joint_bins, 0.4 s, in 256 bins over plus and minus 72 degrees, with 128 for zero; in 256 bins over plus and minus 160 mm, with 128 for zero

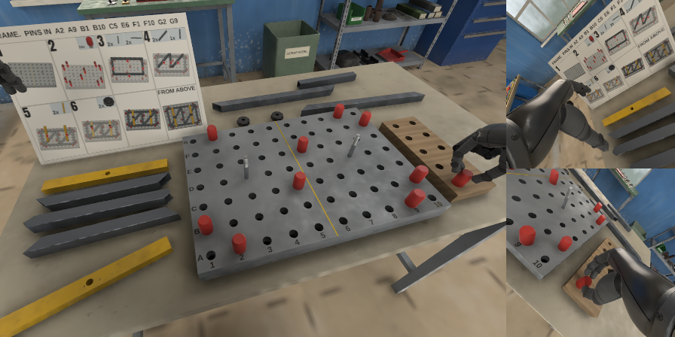R joints 98 87 -85 98 104 -61 -22, 465 -448 68, 0 0 -100, 86 50 0, 21, tips 15 30 124, 24 65 126, 7 65 125, -10 40 66, -22 40 60. L joints 139 74 -100 110 82 -91 50, 458 388 233, 0 0 -100, -96 -29 0, 96, tips 15 12 123, 23 -106 124, 6 -106 125, -10 -41 66, -22 -39 60. Torso joints 207. Base. Head 0 41. Camera 140 0 440, 67 0 -74, 0 -100 0

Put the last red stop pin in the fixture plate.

126 128 127 128 128 131 127 6 130 137 125 127 123 126 127 122 126 128 128 126 129 128 126 128 128 128 128 128 128 128 255 128 128 128 128 128 128 128 128 128 128 128 128 128 128 128 128 128 128 128 128 128
